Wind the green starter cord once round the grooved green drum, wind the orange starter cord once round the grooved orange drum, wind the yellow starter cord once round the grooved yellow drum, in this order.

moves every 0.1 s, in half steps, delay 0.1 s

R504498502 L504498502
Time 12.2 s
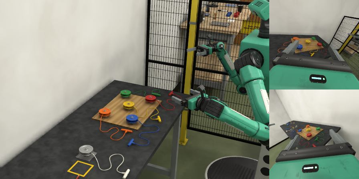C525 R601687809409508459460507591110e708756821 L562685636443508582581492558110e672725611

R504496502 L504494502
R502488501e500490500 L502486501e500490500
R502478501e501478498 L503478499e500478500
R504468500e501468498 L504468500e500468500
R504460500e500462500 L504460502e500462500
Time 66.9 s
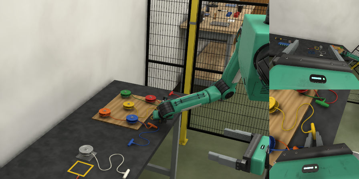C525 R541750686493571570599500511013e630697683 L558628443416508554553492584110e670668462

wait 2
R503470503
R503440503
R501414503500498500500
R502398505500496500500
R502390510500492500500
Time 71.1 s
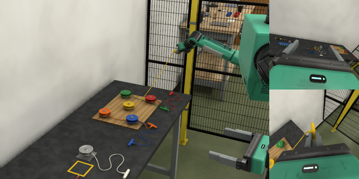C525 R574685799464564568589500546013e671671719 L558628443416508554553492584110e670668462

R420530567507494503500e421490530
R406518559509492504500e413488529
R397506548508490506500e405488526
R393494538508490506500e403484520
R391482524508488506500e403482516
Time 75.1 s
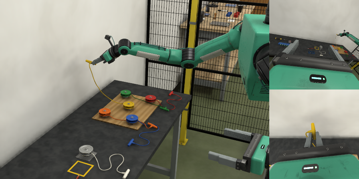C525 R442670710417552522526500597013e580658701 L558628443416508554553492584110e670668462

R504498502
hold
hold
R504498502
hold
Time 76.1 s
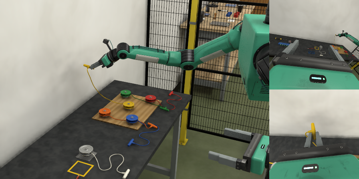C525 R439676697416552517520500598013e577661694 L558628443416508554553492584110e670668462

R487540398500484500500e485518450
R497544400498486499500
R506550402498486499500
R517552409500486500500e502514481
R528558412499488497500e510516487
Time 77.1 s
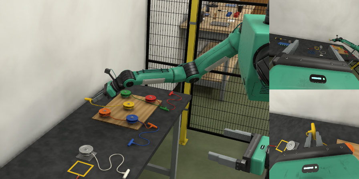C525 R450701649418557497497500600013e583674683 L558628443416508554553492584110e670668462

R607502467501492487500
R610502475500494489500e559526531
R611502482499494493500e566528529
R611496492500496496500e567522536
R610488503502498496500e569514542
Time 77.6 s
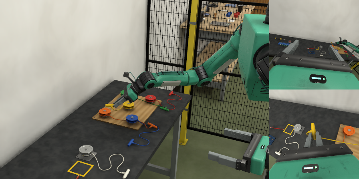C525 R482703639424564492490500599013e604683694 L558628443416508554553492584110e670669462

R602474521500502496500e565504546
R589454542499506497500e556492551
R573444561501510498500e549484552
R563442574501514498500e544478553
R558448585501518498500e546474553
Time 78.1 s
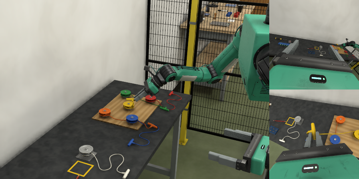C525 R506693649425566496495500600013e619681708 L558628443416508554553492584110e670668462

R557454593501520498500e550472555
R554460599500522500500e554468555
R554466601500524500500e558466552
R553468602501524498500e559462550
R552468604501526498500e558456548
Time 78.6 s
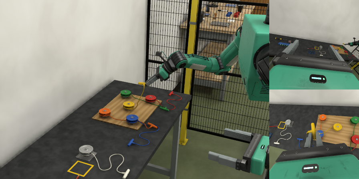C525 R521682673426566510514501599013e635672722 L558628443416508554553492584110e670668462

R554474605500528500500e562452547
R554482605500528500500e566450543
R554492605501528498500e569450537
R556504606503528499500e571446532
R555516603502528501500e574450526
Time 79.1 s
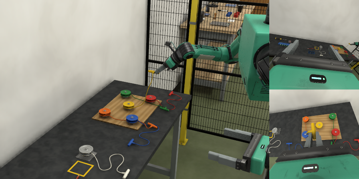C525 R534678698431567526536501593013e649661732 L558628443416508554553492584110e670668462

R553526602500528500500e569456518
R552534600500526500500e564464509
R549540596502526501500e559476500
R549542596502526501500e553486493
R549540596502526501500e550494487
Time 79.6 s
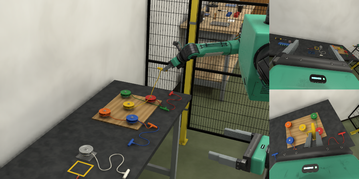C525 R549687728440567544559501581013e671649735 L558628443416508554553492584110e670668462

R547542596502524501500e544502485
R543544596502522501500e533506484
R532550595500520500500e520514485
R520558592500518500500e506520487
R496556588502512501500e484522493
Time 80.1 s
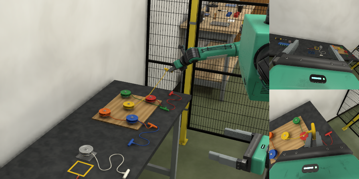C525 R560700754450567555574501567013e679651731 L558628443416508554553492584110e670669462

R471548585504506502500e460522502
R444532580e439518510
R424516573502498501500e423516511
R410502565502496501500e413516509
R405500556499494502500e406522504
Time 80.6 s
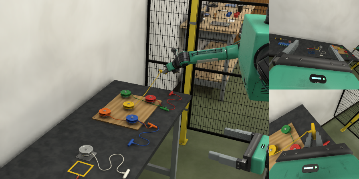C525 R547710777452565558577500564013e662656733 L558628443416508554553492584110e670668462

R412514546
R426534539498498499500
R450556528497498497500
R480572520495500496500
R500576515495502496500
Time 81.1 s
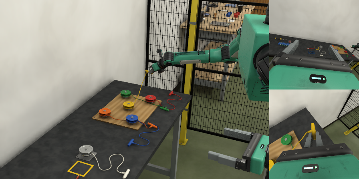C525 R529720788452567556576500565013e641664730 L558628443416508554553492584110e670669462

R507572514497502497500
R507566514496502498500
R508558517e472520479
R508546517
R507538514500500500500
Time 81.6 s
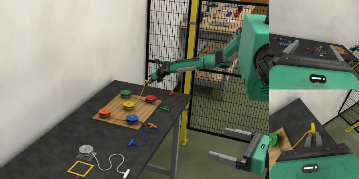C525 R530737793454570554577500564013e635668725 L558628443416508554553492584110e670668462

R505532513
R505528509
R504524506
R504522506
R503514503
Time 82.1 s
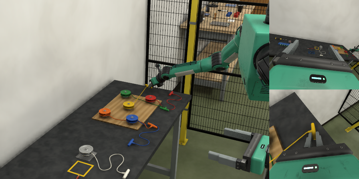C525 R531748796454571554577500564013e628670722 L558628443416508554553492584110e670668462

hold
R504500502
hold
hold
R502498501500502500521
hold
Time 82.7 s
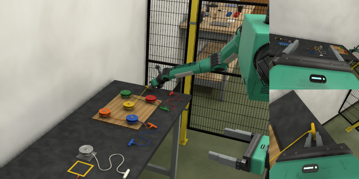C525 R531749796454571554577500564013e628671722 L558628443416508554553492584110e670668462

hold
hold
hold
R503484497
R508464492500500500504
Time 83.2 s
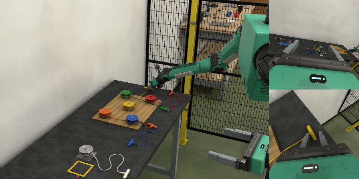C525 R531749796455571554577500564034e628671722 L558628443416508554553492584110e670668462

R513442486
R519426478500498500523e560480527
R526418472e566476529
R531418466500500500529
R534424458
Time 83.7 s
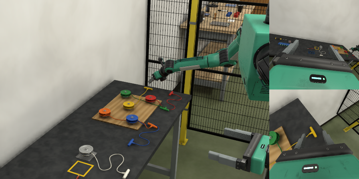C525 R537729790454570555577500564082e646664729 L558628443416508554553492584110e670669462

R536428453498500499525
R541434448
R544438445500500500503e560460518
R542450451e552468512
R536462459e540472509
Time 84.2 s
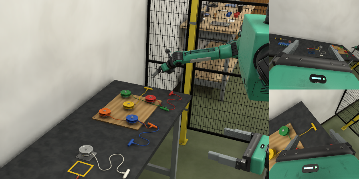C525 R547712776454570555577500564110e662653735 L558628443416508554553492584110e670669462

R523476473
hold
hold
hold
hold
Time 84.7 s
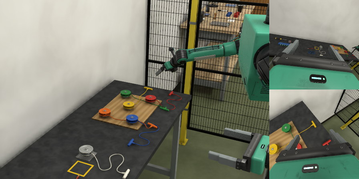C525 R550709773455571554577500564110e665651736 L558628443416508554553492584110e670668462

R503498499
hold
hold
hold
hold
hold
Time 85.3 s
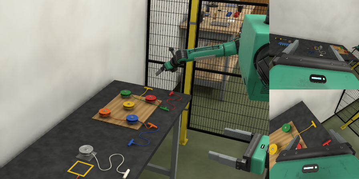C525 R550709773455571554577500564110e665651736 L558628443416508554553492584110e670668462

hold
hold
hold
hold
hold
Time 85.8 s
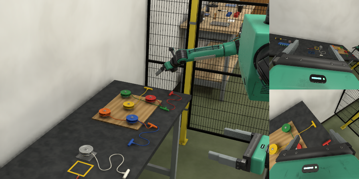C525 R550709773455571554577500564110e665651736 L558628443416508554553492584110e670668462

done
